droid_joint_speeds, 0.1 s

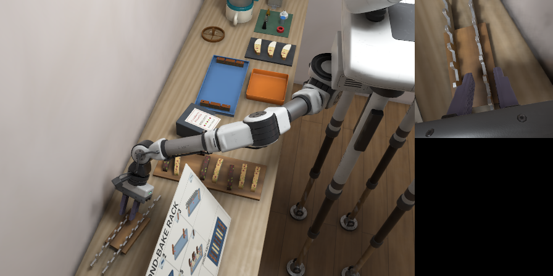R joints -61 106 123 66 97 59 -82, 816 477 908, 19 54 -82, 94 -33 0, 29. Torso joints 641. Base. Camera 465 1083 2107, 10 -62 -77, -98 -18 2

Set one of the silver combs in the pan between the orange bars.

[0.02, -0.08, 0.05, -0.04, 0.06, -0.06, -0.04, 0.74, -0.001, 0.000, 0.000, 0.00]
